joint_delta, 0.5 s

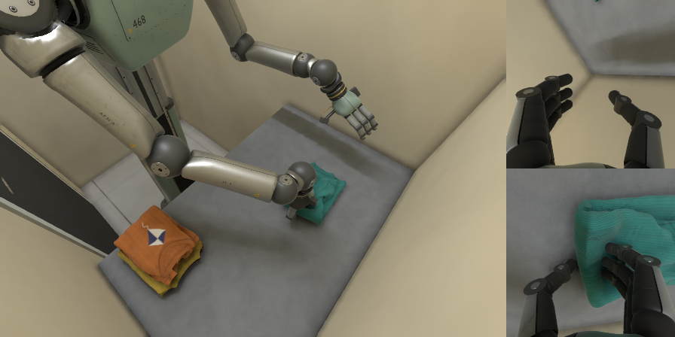R joints 32 -1 -26 52 -53 -68 -10, 571 -21 22, 5 13 -99, 8 99 13, 37, tips 0 -31 145, 23 30 147, 0 24 147, -23 24 147. L joints 6 19 -10 103 -9 -60 -13, 646 274 186, 71 6 -70, -56 66 -51, 56, tips 0 38 145, 23 -36 147, 0 -36 146, -23 -36 146. Torso joints 907. Base. Camera 632 -407 785, -30 49 -82, 86 51 -2

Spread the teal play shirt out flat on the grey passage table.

R499501497498503503498484t500508500i500493499m500491500r500489499 L500500500500500500500501t500500500i500500500m500500500r500500500 B500500500
